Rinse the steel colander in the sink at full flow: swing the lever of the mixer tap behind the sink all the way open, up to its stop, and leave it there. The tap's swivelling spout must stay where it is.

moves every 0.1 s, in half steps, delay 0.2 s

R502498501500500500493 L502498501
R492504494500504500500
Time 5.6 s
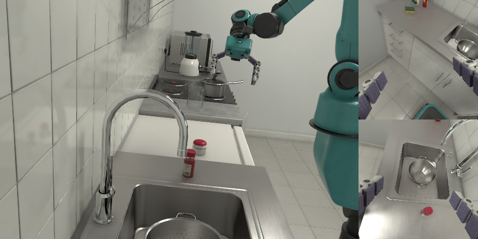C519 R548556526487565425401495513116e625456527 L683567416429556458434466567116e725456499

R473514482498510499481
R449526467499516497500
R425538457497522497488
R408546450498528495500
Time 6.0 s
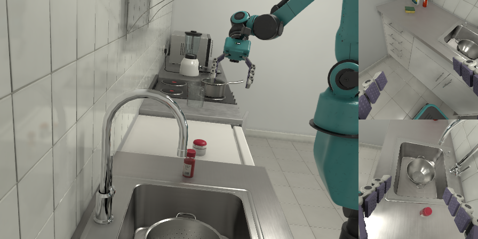C519 R545558524484565426402496517097e624456527 L683567416429556458434466567116e725456499

R401548447497530497485
R399546446497530497500
R400544448497530497486
R400544448497526497500
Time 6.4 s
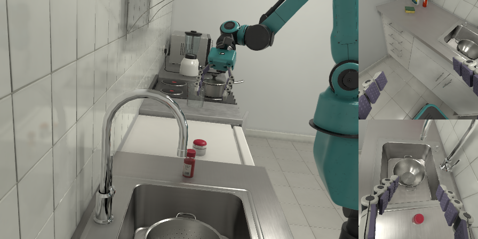C519 R529567515475565428405499532072e614459530 L683567416429556458434466567116e725456499

R400544450499522497487
R398544449498514499500
R400544450500508500488
R400546450
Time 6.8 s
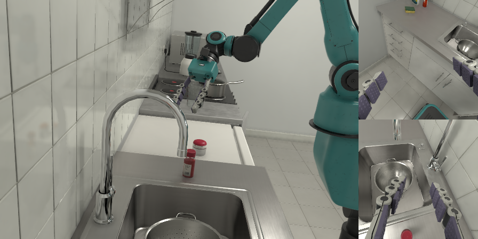C519 R511575505466564431411502546048e600463530 L683567416429556458434466567116e725456499

R400546450
R400546448
R403548447
R408548445
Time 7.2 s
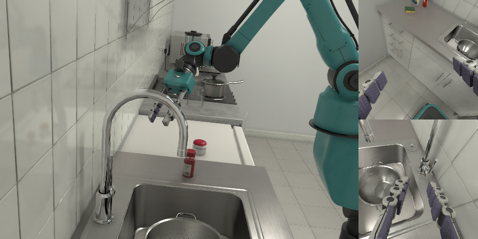C519 R493584496465565432412502547036e585472529 L683567416429556458434466567116e725456499

R413550445
R425550446
R436550446
R453548447
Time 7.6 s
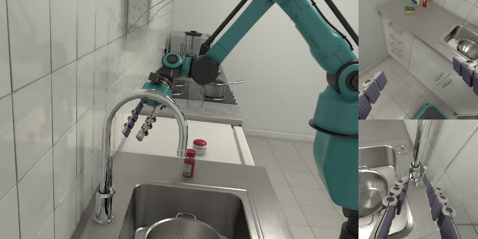C519 R476593485465564432412503547036e572483525 L682567416429556458434466567116e725456499

R466544448
R476540455
R482532462
R486526472
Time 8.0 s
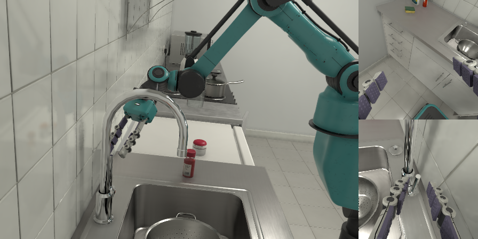C519 R467602476465564432412502547036e563493520 L682567416429556458434466567116e725456499

R490518478
R495510487
R498502495
hold
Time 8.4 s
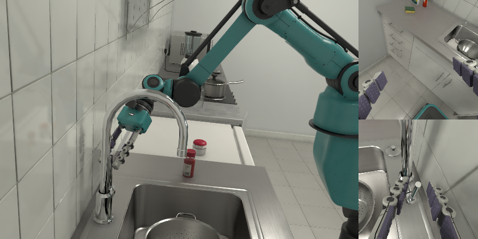C519 R464608470465564432412502548036e560499517 L683567416429556458434466567116e725456499

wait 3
R503494503
R505492504
hold
hold
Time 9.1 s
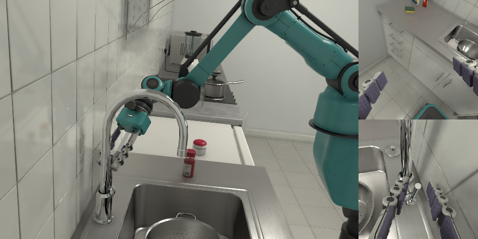C519 R464608470465564432412502548036e559500516 L682567416429556458434466567116e725456499

hold
R502496501500500500464
hold
hold
hold
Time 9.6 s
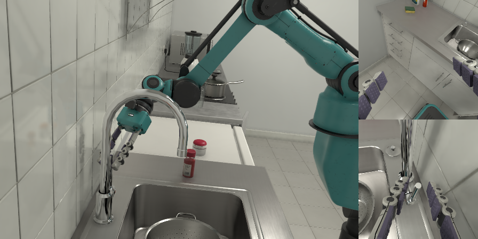C519 R464608470465565432412502548036e559499516 L682567416429556458434466567116e725456499

hold
hold
hold
R505494504501496507500
R512494503503492514500
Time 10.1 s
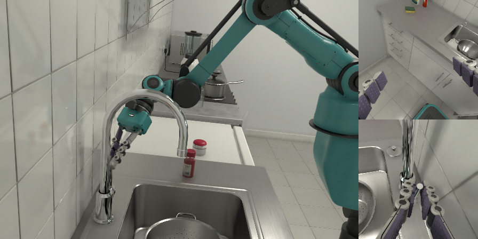C519 R465608469465565432412502547010e559499516 L683567416429556458434466567116e725456499

R520496504508484523500
R527496503513480532500
R532498503518476534500
R532498503522476535500
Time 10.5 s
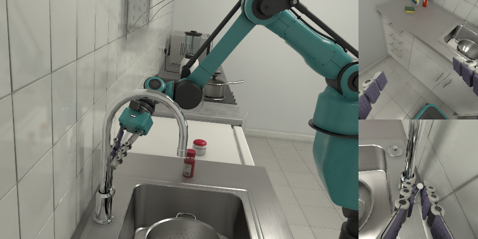C519 R466608469464562430410496543010e559499517 L682567416429556458434466567116e725456499

R531500505524474536500
R529502504522474535500
R528502506522476535500
R528502506524478536500
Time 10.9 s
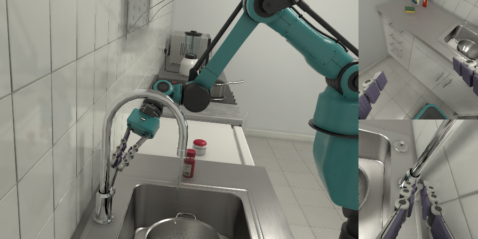C519 R471609469462561431408474528011e560498516 L682567416429556458434466567116e725456499

R526504505524478536500
R526504505524478536500
R525506507524478536500
R525506507524478534500
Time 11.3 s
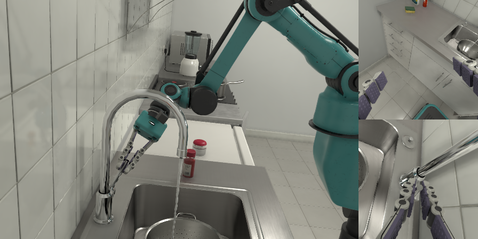C519 R475610469459561432412455512011e561496516 L683567416429556458434466566116e725456499

R523508508523480532500
R523508508520484528500
R521508507515490522500
R518508508
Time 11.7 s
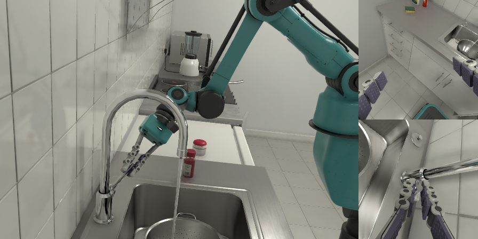C519 R478612469457561434421439495011e561496515 L682567416429556458434466567116e725456499

R517506507
hold
hold
R510500507505500504520
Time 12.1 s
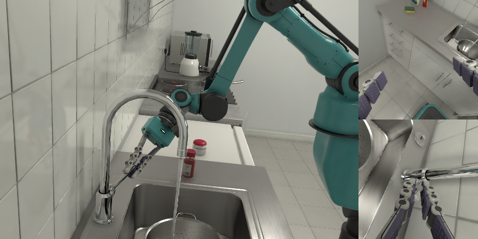C519 R479613469455561435425435491011e561497514 L682567416429556458434466567116e725456499

R507496505505500504529
hold
R503494503503500503500
hold
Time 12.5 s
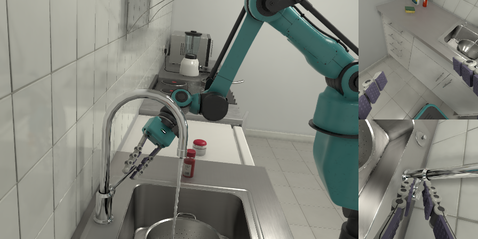C519 R480613469455561435425434490027e561497514 L683567416429556458434466567116e725456499

R501494503500500500509
R510484513
R519472526500500500526 L503496503
R532456542
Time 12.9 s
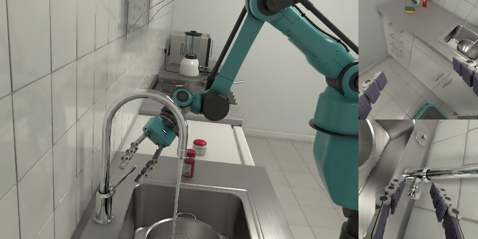C519 R480613469454561436426434489049e562496514 L682567416429556458434466567116e725456499

R539446552500500500540
R541442557500500500528 L504498502
R539446556500500500530
R533456545 L502498501
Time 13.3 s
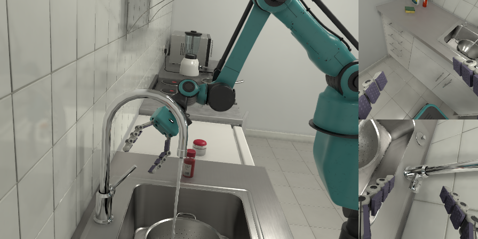C519 R485606477454562436426434489097e566490518 L683567416429556458434466567116e725456499

R525468533
R514480519
hold
hold
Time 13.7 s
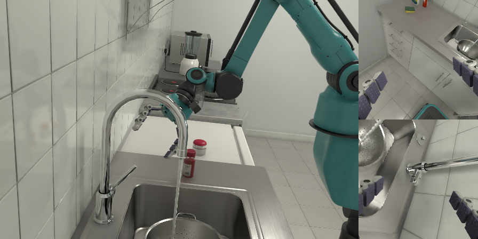C519 R491599484454562436426434489116e572482522 L683567416429556458434466567116e725456499

hold
hold
hold
hold
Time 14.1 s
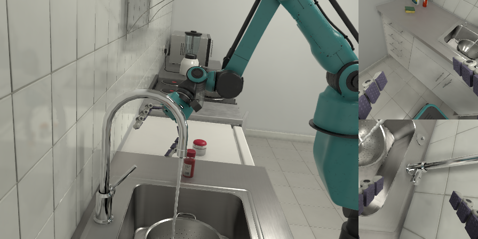C519 R491598484455562436426434489116e573482523 L682567416429556458434466567116e725456499

hold
hold
hold
hold
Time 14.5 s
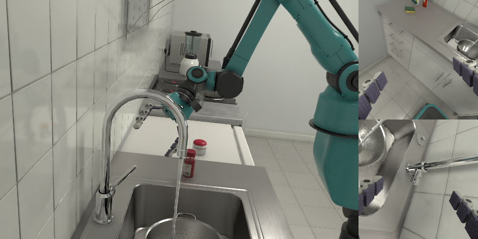C519 R491598484454562436426434489116e573482523 L683567416429556458434466567116e725456499

hold
hold
hold
hold
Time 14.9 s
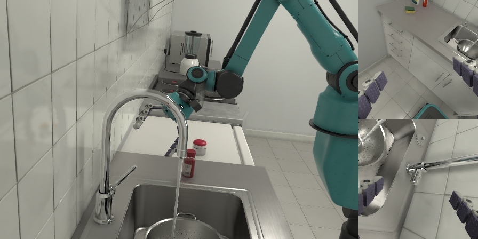C519 R491598484454562436426434489116e573482523 L683567416429556458434466567116e725456499

hold
hold
hold
hold
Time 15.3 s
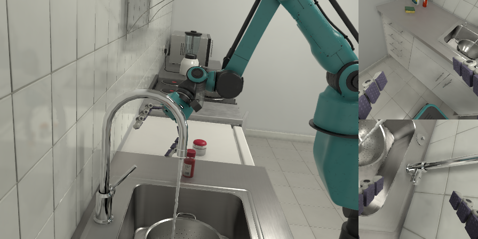C519 R491598484454562436426434489116e573482523 L683567416429556458434466567116e725456499

hold
hold
hold
hold
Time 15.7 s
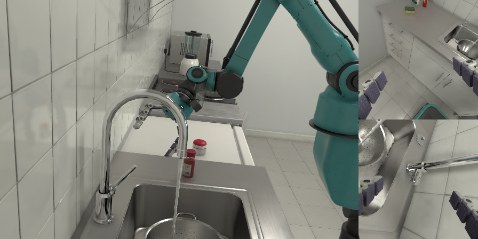C519 R491598484454562436426434489116e573482523 L683567416429556458434466567116e725456499

done
